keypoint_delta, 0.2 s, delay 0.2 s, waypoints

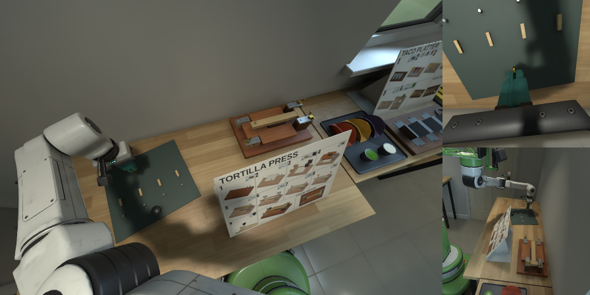R -327 511 180, 0 100 -1, -89 0 -46, 3. Base. Head -17 63. Camera 619, 0 89 45, 100 0 0

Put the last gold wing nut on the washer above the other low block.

R501500499496499500504500504 B500455500 E500500
